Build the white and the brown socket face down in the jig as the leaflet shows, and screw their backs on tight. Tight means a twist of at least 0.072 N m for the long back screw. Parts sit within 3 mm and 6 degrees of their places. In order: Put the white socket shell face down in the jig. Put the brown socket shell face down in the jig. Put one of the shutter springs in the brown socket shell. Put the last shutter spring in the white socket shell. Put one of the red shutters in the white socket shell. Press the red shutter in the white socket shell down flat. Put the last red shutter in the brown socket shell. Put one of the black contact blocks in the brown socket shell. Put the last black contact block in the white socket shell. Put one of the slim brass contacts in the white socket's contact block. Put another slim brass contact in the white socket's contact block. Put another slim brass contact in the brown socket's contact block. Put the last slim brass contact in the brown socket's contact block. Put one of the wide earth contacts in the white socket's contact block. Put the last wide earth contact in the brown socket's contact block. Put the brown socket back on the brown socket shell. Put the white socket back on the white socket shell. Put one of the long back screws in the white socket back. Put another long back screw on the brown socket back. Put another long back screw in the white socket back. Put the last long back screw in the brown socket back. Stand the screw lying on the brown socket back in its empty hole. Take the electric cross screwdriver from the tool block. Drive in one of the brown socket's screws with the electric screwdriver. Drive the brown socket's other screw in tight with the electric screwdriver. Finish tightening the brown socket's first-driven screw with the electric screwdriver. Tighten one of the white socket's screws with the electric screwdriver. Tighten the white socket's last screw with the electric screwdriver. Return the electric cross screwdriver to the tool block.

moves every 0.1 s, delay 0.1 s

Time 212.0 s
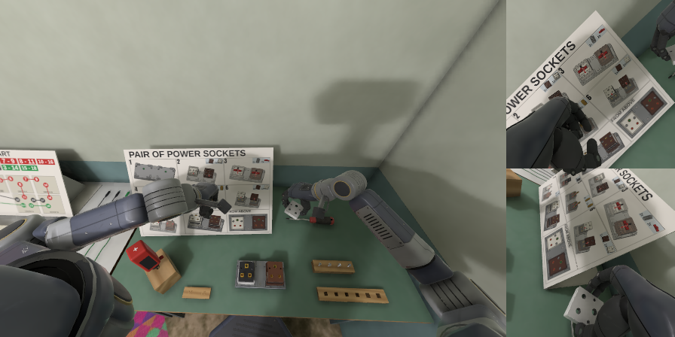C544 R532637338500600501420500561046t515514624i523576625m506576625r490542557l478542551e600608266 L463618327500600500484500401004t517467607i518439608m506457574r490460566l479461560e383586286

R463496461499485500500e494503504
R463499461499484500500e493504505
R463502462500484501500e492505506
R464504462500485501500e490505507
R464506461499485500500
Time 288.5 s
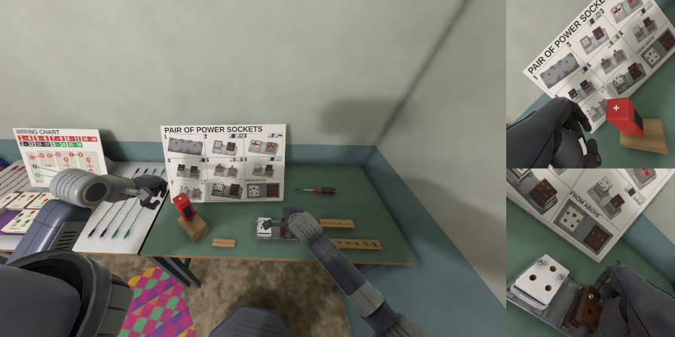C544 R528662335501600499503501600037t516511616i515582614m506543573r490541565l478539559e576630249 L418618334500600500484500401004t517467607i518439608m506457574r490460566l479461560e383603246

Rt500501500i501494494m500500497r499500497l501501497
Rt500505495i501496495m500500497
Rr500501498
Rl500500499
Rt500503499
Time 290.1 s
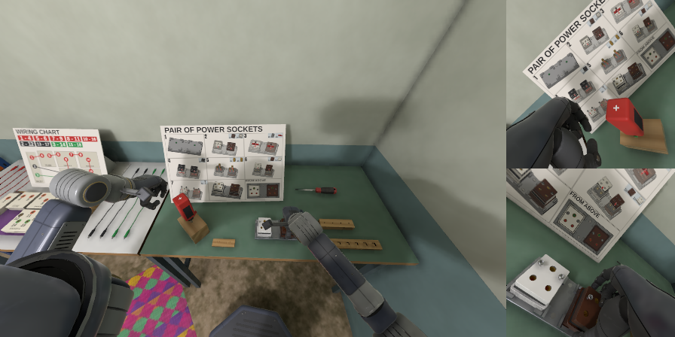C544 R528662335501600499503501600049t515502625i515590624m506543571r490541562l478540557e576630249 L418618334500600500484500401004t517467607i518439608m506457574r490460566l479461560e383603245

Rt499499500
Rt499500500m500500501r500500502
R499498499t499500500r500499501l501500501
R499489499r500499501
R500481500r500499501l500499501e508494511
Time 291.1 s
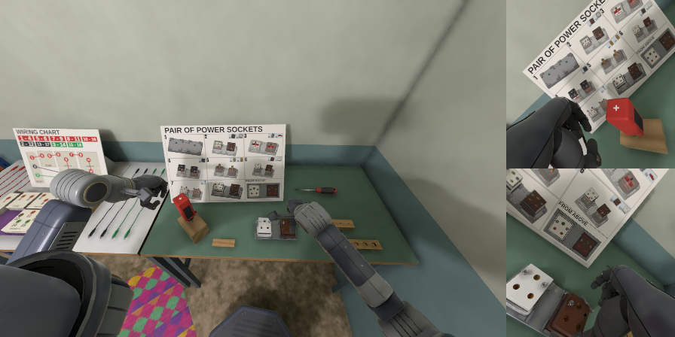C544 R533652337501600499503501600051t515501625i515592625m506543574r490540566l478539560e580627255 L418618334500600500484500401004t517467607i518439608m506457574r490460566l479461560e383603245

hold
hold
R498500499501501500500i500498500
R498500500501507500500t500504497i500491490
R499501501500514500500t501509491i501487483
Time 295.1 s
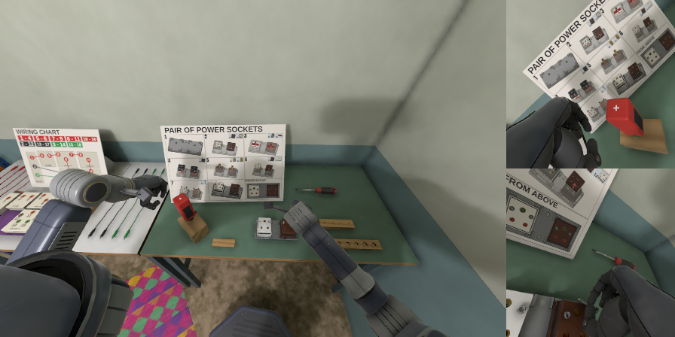C544 R536658340500600500538500592000t517538606i519552608m507543569r490540561l479539555e575628258 L418618334500600500484500401004t517467607i518439608m506457574r490460566l479461560e383603245

R499480499
R498487499m500501498r500501498l500501498
R499495499
hold
R499500499m500500499r499502499l500501499
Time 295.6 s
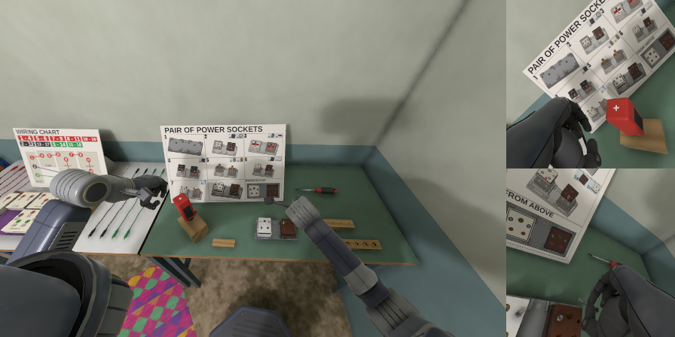C544 R536652340500600500538500592000t517538606i519552608m507544565r490541558l478541552e575627261 L418618334500600500484500401004t517467607i518439608m506457574r490460566l479461560e383603245

R499500499500499499500
R498499499501495494500
R498498499502492489500e506495507
R497498498502491486500
R498498498502490485500
R497499498502490485500
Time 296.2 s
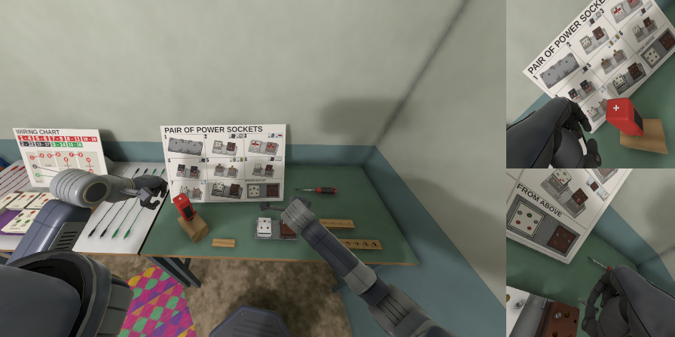C544 R536651340514599503529493596000t517538606i519552608m507544565r490542557l478542552e577625263 L418618334500600500484500401004t517467607i518439608m506457574r490460566l479461560e383603245

R497499497502490485500
R498499497502490485500
R498499498502490485500
R498500498502490486500
R498501497502490486500e507493507
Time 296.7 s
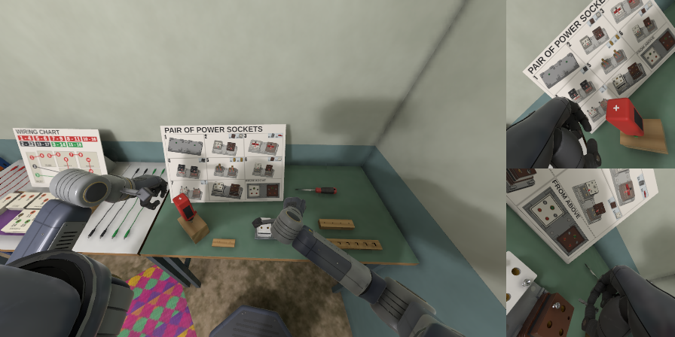C544 R536651340540591512506485599000t517538606i519552608m507544565r490542557l478542552e579623266 L418618334500600500484500401004t517467607i518439608m506457574r490460566l479461560e383603245

R498501497502490485500
R498501497502490485500
R498500497502490486500
R499500498502490486500
R498501497502490485500
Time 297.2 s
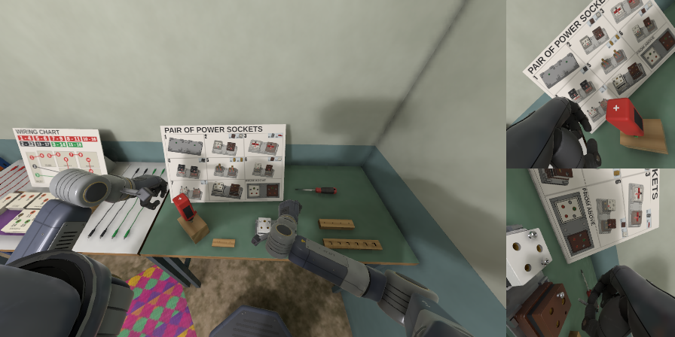C544 R536651339560576525483482597000t517538606i519552608m507544565r490542557l478542552e582620269 L418618334500600500484500401004t517467607i518439608m506457574r490460566l479461560e383603245

R498502497502490485500
R499502497502490486500
R499502497502491486500
R499502497502491485500e505490510
R499503497502490485500
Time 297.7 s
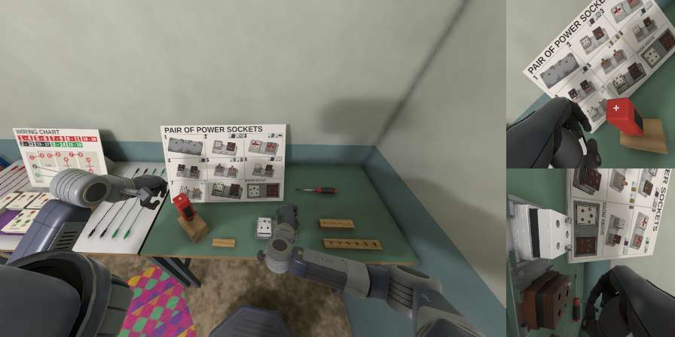C544 R537651339572557540461486591000t517538606i519552608m507544565r490542557l478542552e584616272 L418618334500600500484500401004t517467607i518439608m506457574r490460566l479461560e383603245

R499503498502490485500
R500503497502490486500
R500502497502490486500
R500502497502491487500
R499501498501495492500
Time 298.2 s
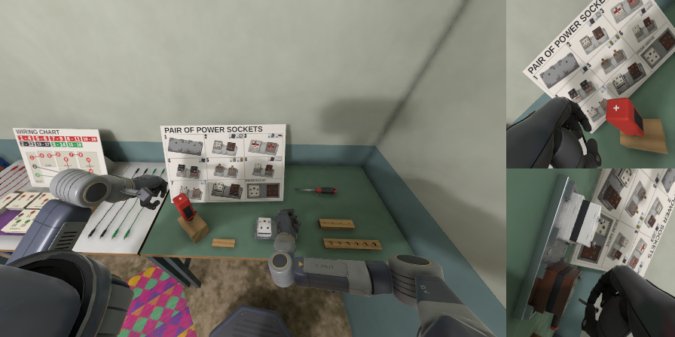C544 R537652338576534556442497581000t517538606i519552608m507544565r490542557l478542552e587611277 L418618334500600500484500401004t517467607i518439608m506457574r490460566l479461560e383603245

R499501499500498497500
hold
hold
R499502500
R499504500
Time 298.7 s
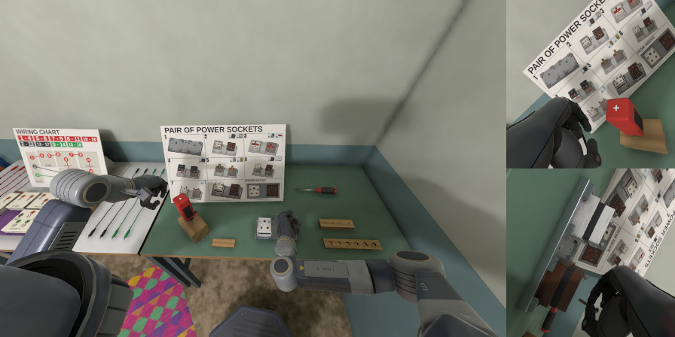C544 R537652338575528560437500578000t517538606i519552608m507544565r490542557l478542552e587610278 L418618334500600500484500401004t517467607i518439608m506457574r490460566l479461560e383603245

R499505500
R499504499
hold
hold
hold
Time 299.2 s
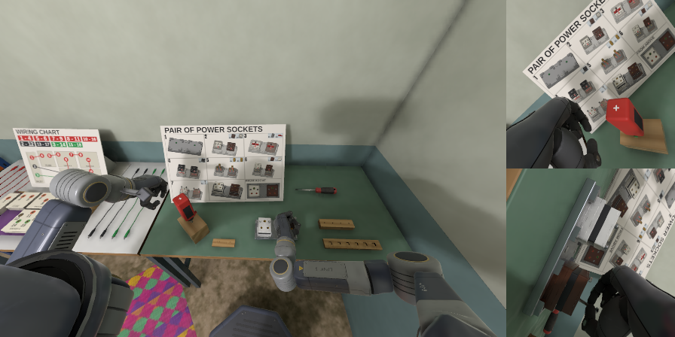C544 R537654338575528560437500578000t517538606i519552608m507544565r490542557l478542552e587611277 L418618334500600500484500401004t517467607i518439608m506457574r490460566l479461560e383603245

R499501499
R499502499
R498502499
R498502498
hold
hold
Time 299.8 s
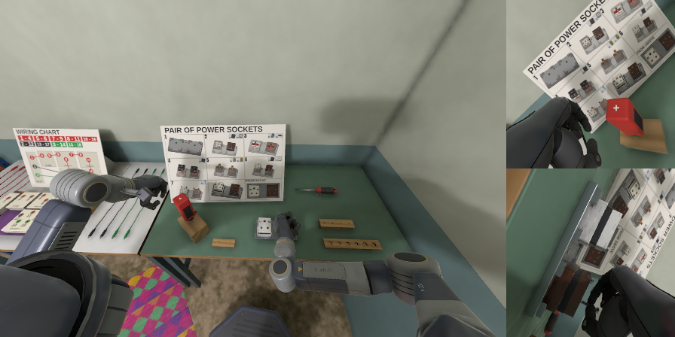C544 R537655338575528560437500578000t517538606i519552608m507544565r490542557l478542552e586611277 L418618334500600500484500401004t517467607i518439608m506457574r490460566l479461560e383603245

hold
hold
hold
hold
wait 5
Rt501503499i501495497
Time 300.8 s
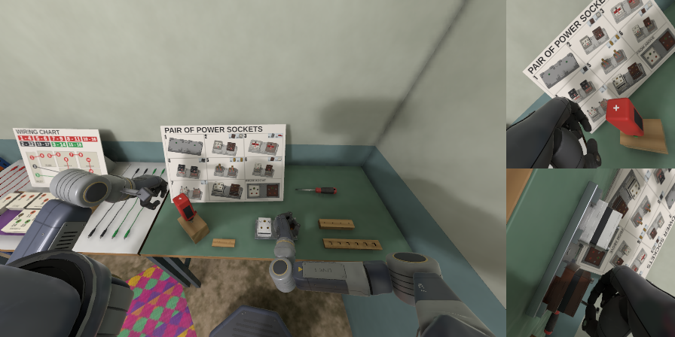C544 R537655338575528560437500578000t517538606i519552608m507544565r490542557l478542552e586611277 L418618334500600500484500401004t517467607i518439608m506457574r490460566l479461560e383603246

hold
hold
R500499500
R500498500
R500498499
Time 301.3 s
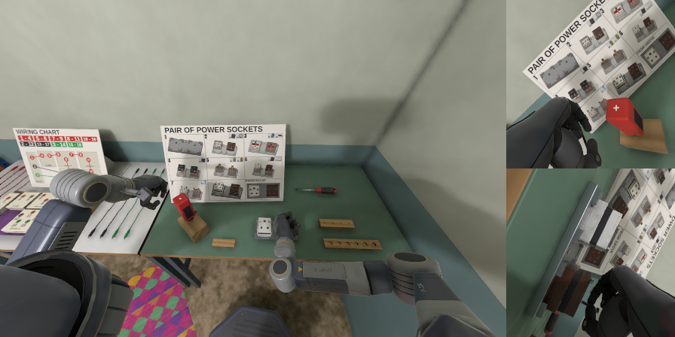C544 R537655338575528560437500578000t517538606i519552608m507544565r490542557l478542552e587611277 L418618334500600500484500401004t517467607i518439608m506457574r490460566l479461560e383603245

R499498498
hold
hold
hold
R498500499
R497500499
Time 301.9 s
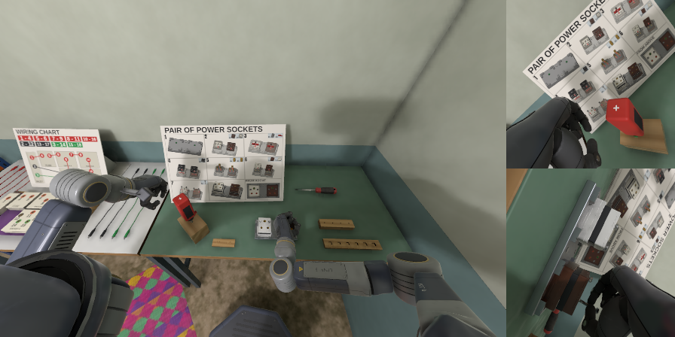C544 R537654338575528560437500578000t517538606i519552608m507544565r490542557l478542552e587611277 L418618334500600500484500401004t517467607i518439608m506457574r490460566l479461560e383603245

hold
hold
hold
R500501500
R500502500
R499502499
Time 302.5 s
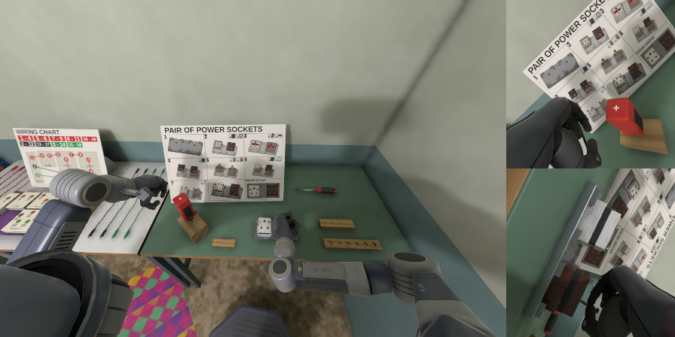C544 R537655338575528560437500578000t517538606i519552608m507544565r490542557l478542552e586611277 L418618334500600500484500401004t517467607i518439608m506457574r490460566l479461560e383603245

R499502499
R499502499
R499502499
hold
hold
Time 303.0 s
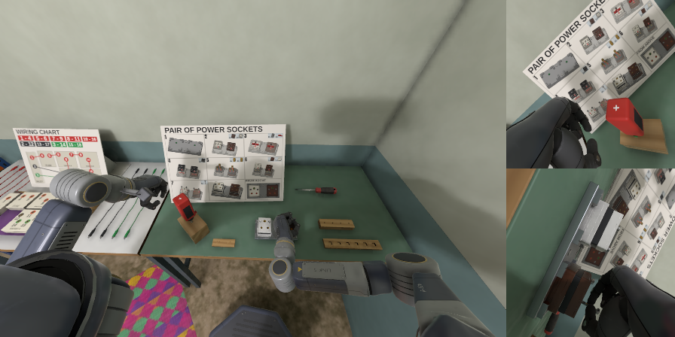C544 R537655338575528560437500578000t517538606i519552608m507544565r490542557l478542552e586611277 L418618334500600500484500401004t517467607i518439608m506457574r490460566l479461560e383603245

hold
hold
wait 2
R498500499
R498500500
hold
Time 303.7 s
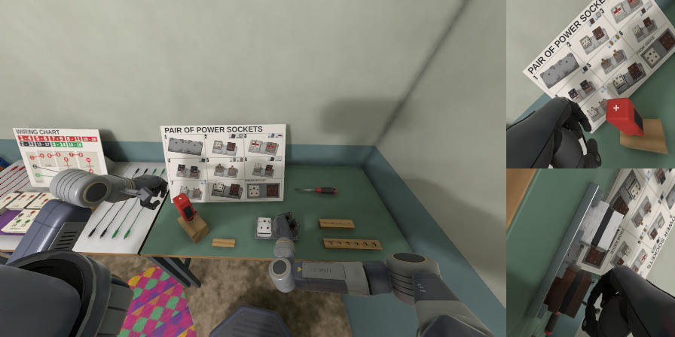C544 R537655338575528560437500578000t517538606i519551608m507544565r490542557l478542552e586611277 L418618334500600500484500401004t517467607i518439608m506457574r490460566l479461560e383603245

hold
hold
R500500500
R500501500
hold
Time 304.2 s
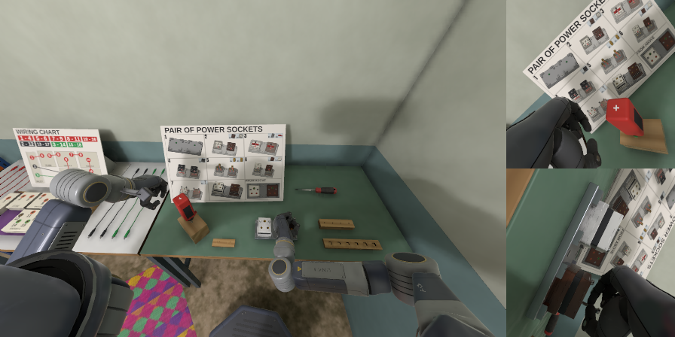C544 R537655339575528560437500578000t517538606i519551608m507544565r490542557l478542552e586611277 L418618334500600500484500401004t517467607i518439608m506457574r490460566l479461560e383603245

hold
hold
R499500498
hold
R498500498
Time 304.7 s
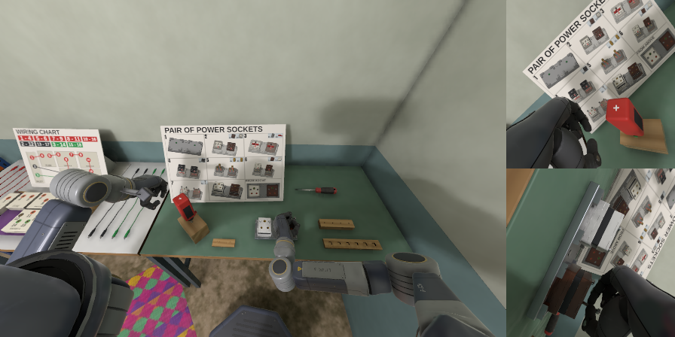C544 R537655339575528560437500578000t517538606i519551608m507544565r490542557l478542552e586611277 L418618334500600500484500401004t517467607i518439608m506457574r490460566l479461560e383603245

R498500498
hold
R499500498
R499500498
R499500498
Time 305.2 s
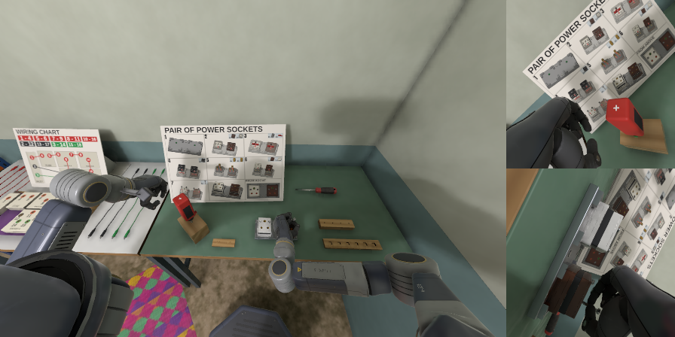C544 R536655338575528560437500578000t517538606i519551608m507544565r490542557l478542552e586611277 L418618334500600500484500401004t517467607i518439608m506457574r490460566l479461560e383603245

hold
hold
hold
hold
hold
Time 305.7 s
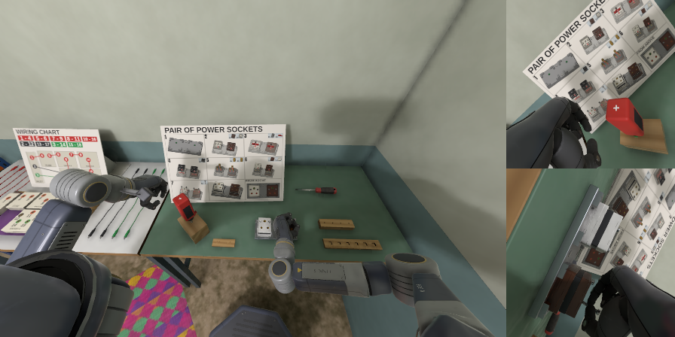C544 R536655338575528560437500578000t517537607i519551608m507544565r490542557l478542552e586612277 L418618334500600500484500401004t517467607i518439608m506457574r490460566l479461560e383603245

hold
hold
hold
hold
hold
hold
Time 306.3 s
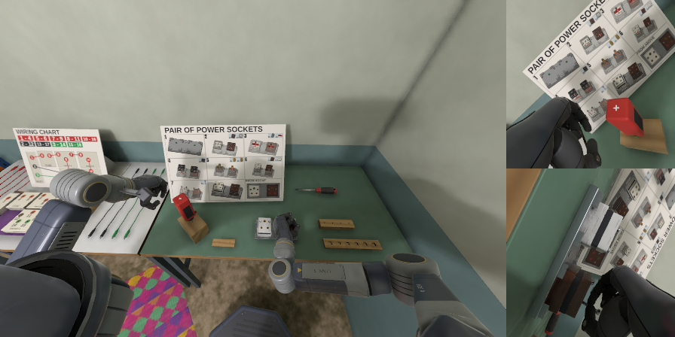C544 R536655338575528560437500578000t517537607i519551608m507544565r490542557l478542552e586612277 L418618334500600500484500401004t517467607i518439608m506457574r490460566l479461560e383603245

hold
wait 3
R499499499
R499498499
hold
R499498500
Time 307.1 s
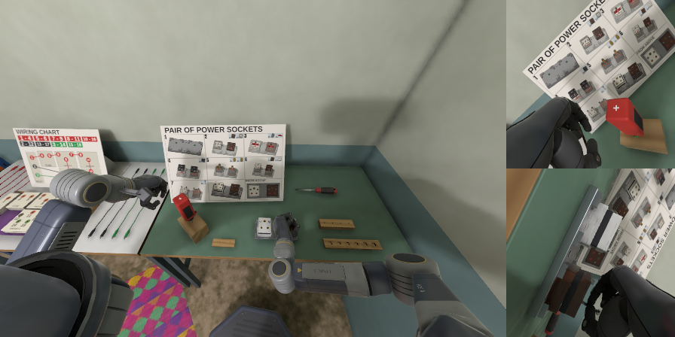C544 R536655338575528560437500578000t517537607i519551608m507544565r490542557l478542552e586611277 L418618334500600500484500401004t517467607i518439608m506457574r490460566l479461560e383603245

R499498499
R498499498
hold
R498500498
hold
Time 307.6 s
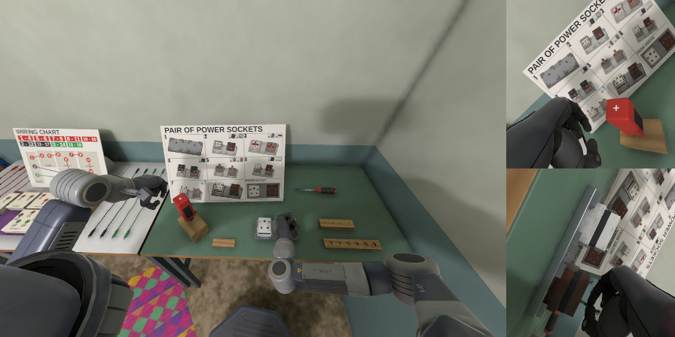C544 R536655337575528560438500578000t517537607i519551608m507544565r490542557l478542552e586611277 L418618334500600500484500401004t517467607i518439608m506457574r490460566l479461560e383603245

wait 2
R499501500
R499502500
hold
R498501499
R499502499
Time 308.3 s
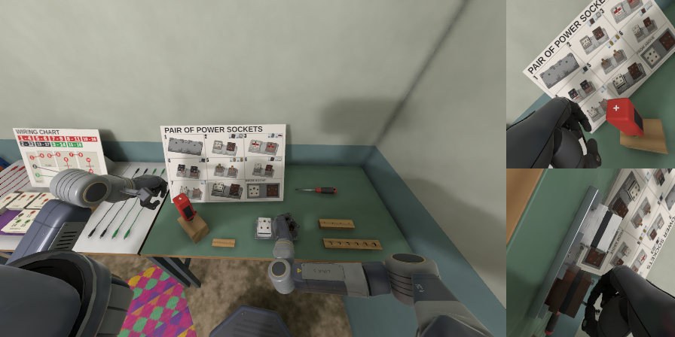C544 R536655337575528560437500578000t517537607i519551608m507544565r490542557l478542552e586612277 L418618334500600500484500401004t517467607i518439608m506457574r490460566l479461560e383603245

R499502499
hold
hold
hold
hold
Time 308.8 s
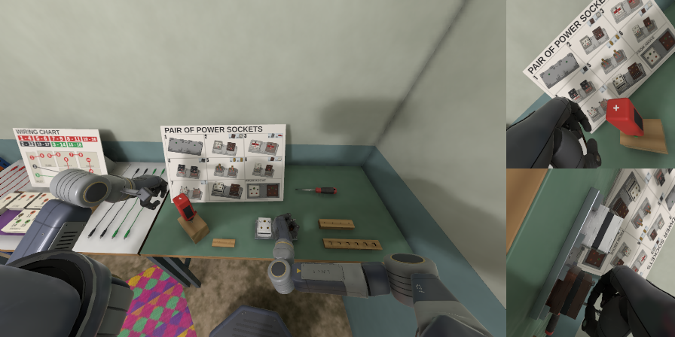C544 R536656337575528560437500578000t517537607i519551608m507544565r490542557l478542552e585612277 L418618334500600500484500401004t517467607i518439608m506457574r490460566l479461560e383603245

hold
hold
hold
hold
R499500499
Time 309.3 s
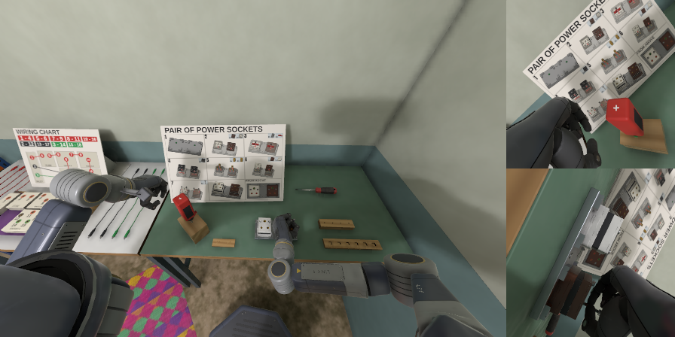C544 R536656337575528560437500578000t517537607i519551608m507544565r490542557l478542552e586612277 L418618334500600500484500401004t517467607i518439608m506457574r490460566l479461560e383603245

hold
hold
hold
hold
hold
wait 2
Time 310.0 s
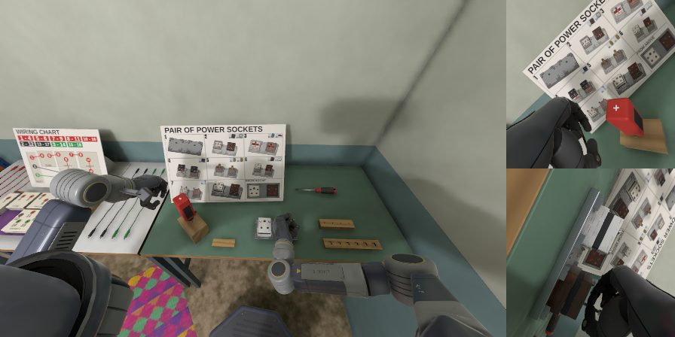C544 R536656337575528560437500578000t517537607i519551608m507544565r490542557l478542552e585612277 L418618334500600500484500401004t517467607i518439608m506457574r490460566l479461560e383603245

hold
hold
hold
hold
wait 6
R499500499499495502500
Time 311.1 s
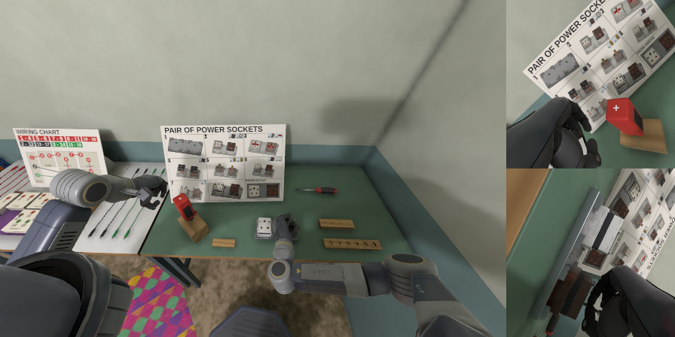C544 R536656337575528560437500578000t517537607i519551608m507544565r490542557l478542552e585612277 L418618334500600500484500401004t517467607i518439608m506457574r490460566l479461560e383603245

R500499499497491504500
R501499500496489504500e521479504
R501499500496488504500
R500499499496488503500
R499500499497489502500
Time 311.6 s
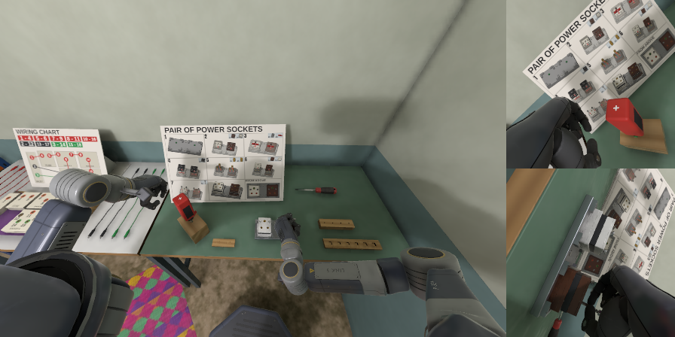C544 R536656338563535569426500567000t517537607i519551608m507544565r490542557l478542552e594604278 L418618334500600500484500401004t517467607i518439608m506457574r490460566l479461560e383603245

R499500499498489501500
R500500499499490501500
R499499499500493500500
hold
R499500499
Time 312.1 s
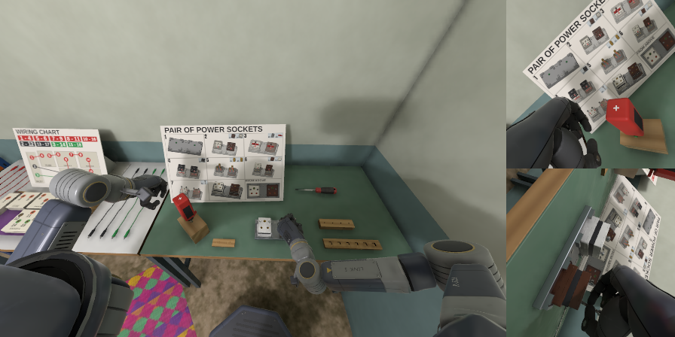C544 R535656338548539578415500552000t517537607i519551608m507544565r490542557l478542552e600596278 L418618334500600500484500401004t517467607i518439608m506457574r490460566l479461560e383603245

hold
R499500499500500500500
R499499499498496501500
R500499500497492502500
R500500500496491502500
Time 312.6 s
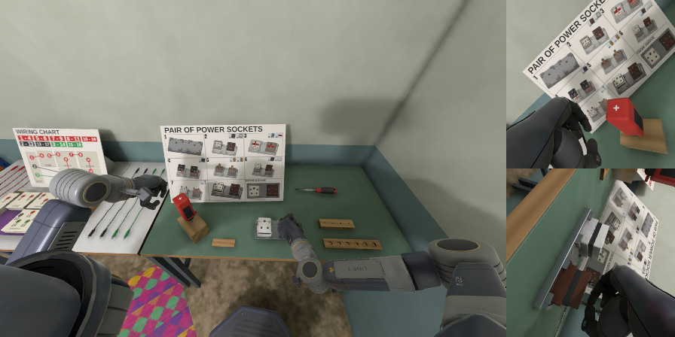C544 R535656338544541580412500548000t517537607i519551608m507544565r490542557l478542552e601594278 L418618334500600500484500401004t517467607i518439608m506457574r490460566l479461560e383603245

R500500499496491502500e512485495
R499499499496490502500e513489489
R499499500496490502500
R499499500498490501500e511493488
R499500499499490500500t501504498i501497498e511500482
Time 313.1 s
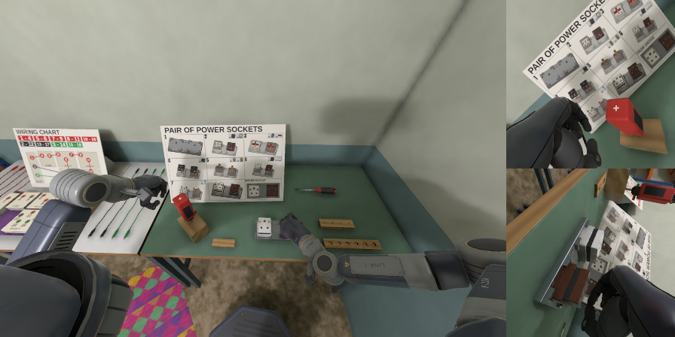C544 R535657338528548583405500532000t517537607i519551608m507544565r490542557l478542552e607586275 L418618334500600500484500401004t517467607i518439608m506457574r490460566l479461560e383603245

R499500499499491500500e510505479
R499500499500491500500e509505480
R499499499500494500500
R499499499
hold
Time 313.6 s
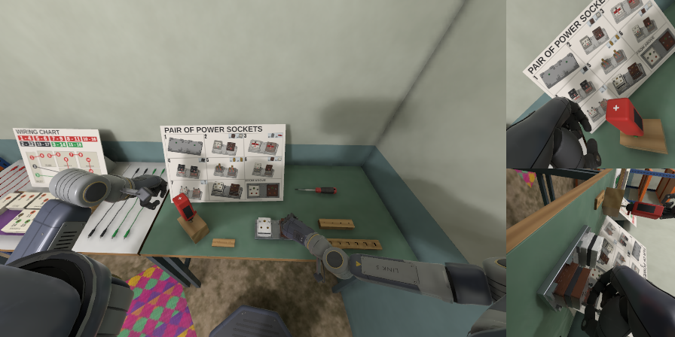C544 R534656338516549586402500518000t518537607i520551608m507544565r490542557l478542552e612587266 L418618334500600500484500401004t517467607i518439608m506457574r490460566l479461560e383603246

hold
R499499499
R499498499
R499497499
R499497499
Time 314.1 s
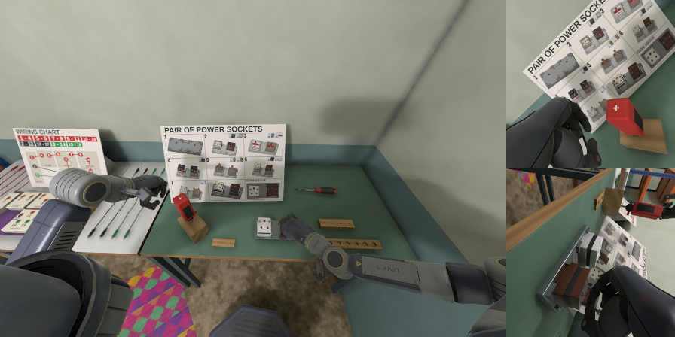C544 R534656338516549586402500518000t518537607i520551608m507544565r490542557l478542552e612587266 L418618334500600500484500401004t517467607i518439608m506457574r490460566l479461560e383603246

R499498500
R500499500
hold
hold
R499501499
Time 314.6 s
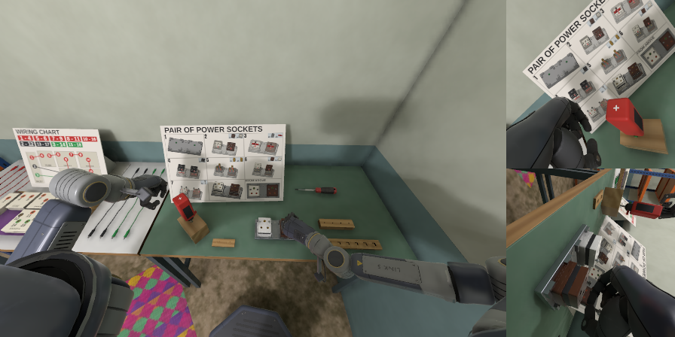C544 R535656338516549586402500518000t518537607i520551608m507544565r490542557l478542552e613586266 L418618334500600500484500401004t517467607i518439608m506457574r490460566l479461560e383603245

hold
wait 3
R499500499
R499501499
R499502499
hold
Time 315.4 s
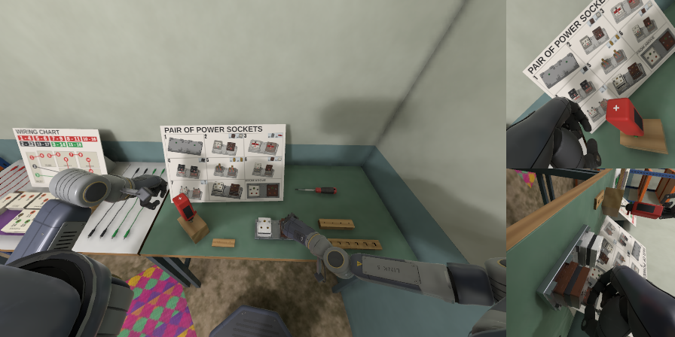C544 R535656338516549586402500518000t518537607i520551608m507544565r490542557l478542552e613587266 L418618334500600500484500401004t517467607i518439608m506457574r490460566l479461560e383603245

R499501499
R499501499
R499501499
Rt500505497i500497498
hold
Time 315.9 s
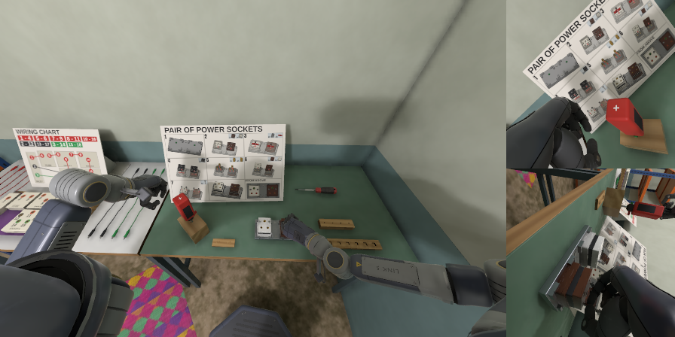C544 R535657338516549586402500518000t518537607i520551608m507544565r490542557l478542552e613587266 L418618334500600500484500401004t517467607i518439608m506457574r490460566l479461560e383603245

hold
R498500499
hold
R498501499
hold
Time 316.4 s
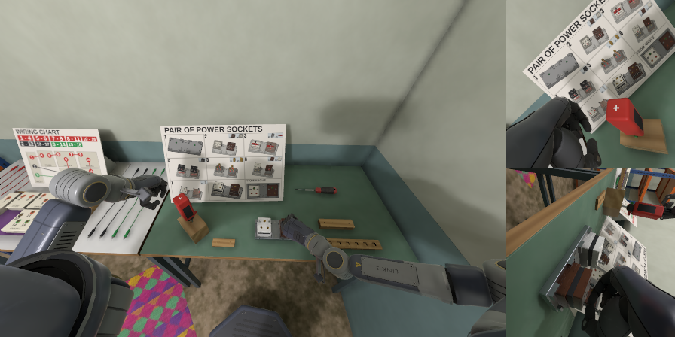C544 R535657338516549586402500518000t517537607i519551608m507544565r490542557l478542552e612587266 L418618334500600500484500401004t517467607i518439608m506457574r490460566l479461560e383603245

hold
R499500499
hold
Rt501503498i501498499
Rt500501499i500499499
Rt500499500i500501500
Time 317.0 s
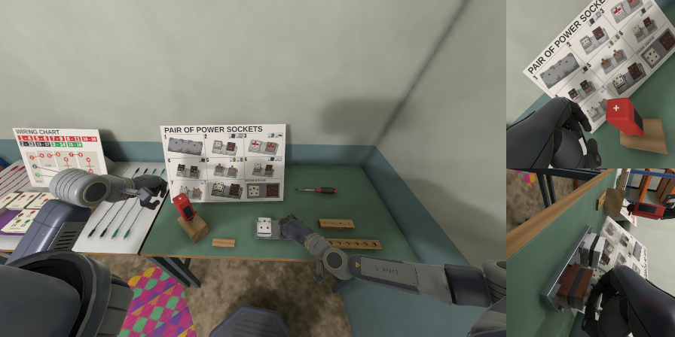C544 R535658338516549586402500518000t517538607i519552608m507544565r490542557l478542552e612588266 L418618334500600500484500401004t517467607i518439608m506457574r490460566l479461560e383603245

Rt500497500i500502500
Rt500497500i500503500
Rt500499500i499505500m500500502r500500502l500500501
R498500499t500501500
Ri499505501
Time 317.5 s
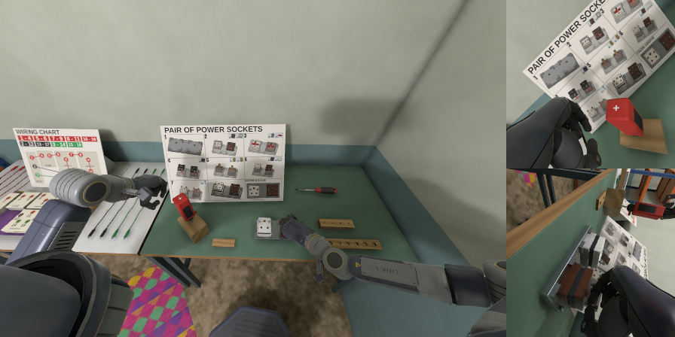C544 R535658338516549586402500518000t517535606i519554607m507544565r490542558l478542552e612588266 L418618334500600500484500401004t517467607i518439608m506457574r490460566l479461560e383603246

Rr500499501l500499501
hold
hold
Rl501500500
hold
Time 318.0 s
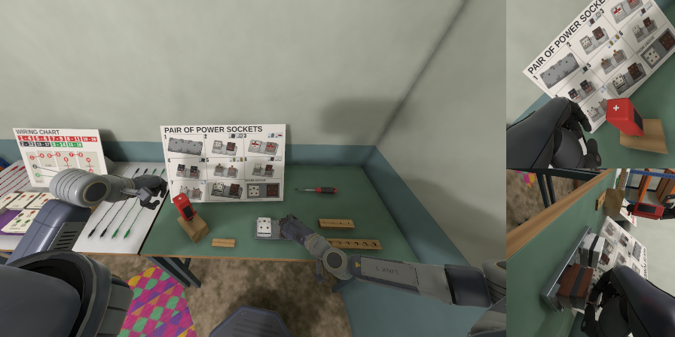C544 R534658338516549586402500518000t518536606i518557608m507544567r490541560l478541554e612588266 L418618334500600500484500401004t517467607i518439608m506457574r490460566l479461560e383603246

Ri500502501
R499500499
R499500498i499502501
R500500498i499502501
R500500497
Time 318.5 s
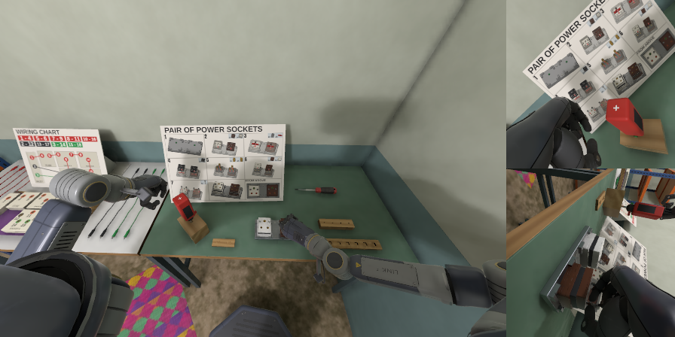C544 R535658338516549586402500518000t518536606i518558608m507544567r490541560l478541553e612588265 L418618334500600500484500401004t517467607i518439608m506457574r490460566l479461560e383603246

hold
R499499497t500498500i500503500
R499499496
R500499496m500499501
R500499496i500499499m500499504r500500502l500499502
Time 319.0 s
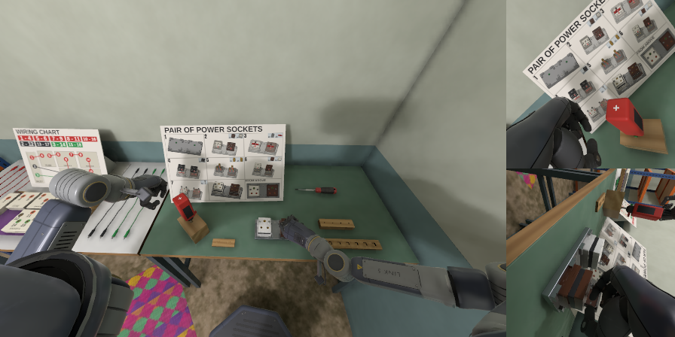C544 R535658336516549586402500518003t518535606i518561609m507544567r490541560l478541553e613588264 L418618334500600500484500401004t517467607i518439608m506457574r490460566l479461560e383603246

R499499495i500498499m500500505r500498503l501498503
R499499493m500500505r500498504
R499499492i500499500m500500502l501499503
R499498493m500500502r500500502
R498497495r500500502
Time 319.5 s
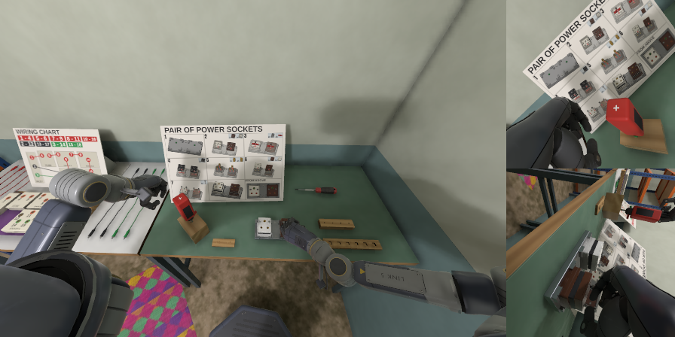C544 R535657334516549586402500518002t518534606i518560608m507543572r490539564l479539557e614588263 L418618334500600500484500401004t517467607i518439608m506457574r490460566l479461560e383603246

Rl500500501
Rm499500501r500501501
R499500499l500501501
Rm500500501
R500496499t500497500i500503500
R500489499499502501500
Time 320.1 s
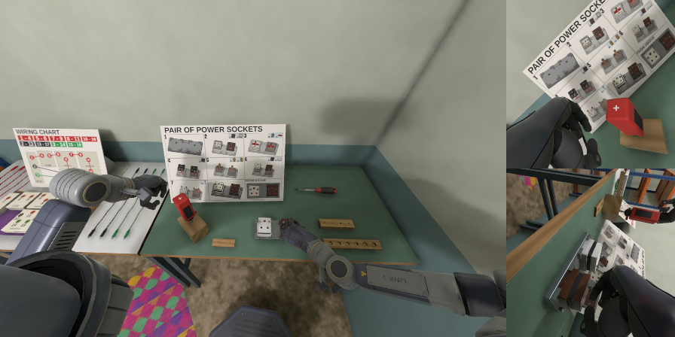C544 R535657332516549586402500518002t518534606i518560608m506543574r490540566l479539559e614587262 L418618334500600500484500401004t517467607i518439608m506457574r490460566l479461560e383603246

R500485499496505502500
R500487499492509503500
R500490500490513504500
R500492499489514505500
R501492498488514505500
